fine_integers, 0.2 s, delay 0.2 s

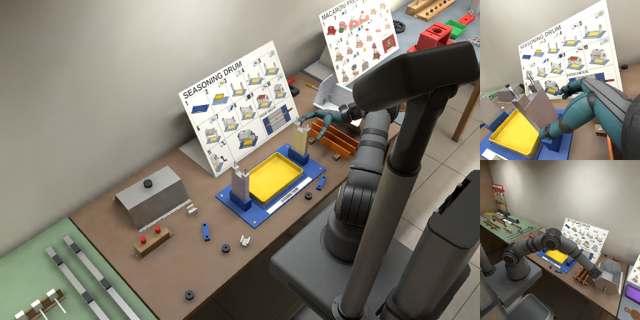R 394 -239 111, 1 92 -40, 100 -3 -4, 70, tips 12 -2 105, 20 80 105, 5 81 105. Base. Camera -234 685 1116, 50 -48 -72, -70 -71 -1
39436,-23857,11087,-15370,-14584,-9707,6988,1248,-209,10450,1969,8025,10548,533,8051,10503,0,0,0

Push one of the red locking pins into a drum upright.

41671,-22330,18999,-15148,-15137,-8903,3929,1258,1396,10460,1965,6417,10553,530,6284,10507,0,-14,0
